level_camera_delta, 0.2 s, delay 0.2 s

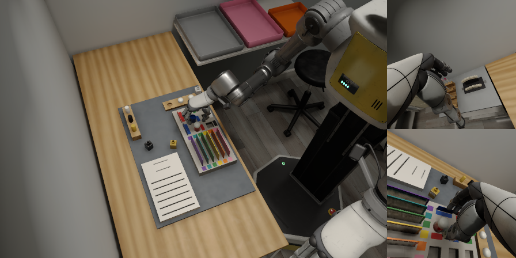R 20 1051 771, -2 100 -4, -100 -2 -8, 44, tips 14 21 134, 26 81 136, 7 81 135, -11 43 71. L 235 599 140, 0 100 0, 81 0 59, 104, tips 9 10 133, 25 -112 135, 7 -113 135, -11 -113 131. Base. Camera 1156, 0 82 57, 100 0 0

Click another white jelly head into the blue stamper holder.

R471485564500511500501t500500500i500500500m500500500r500501500 L500500500 B500500500
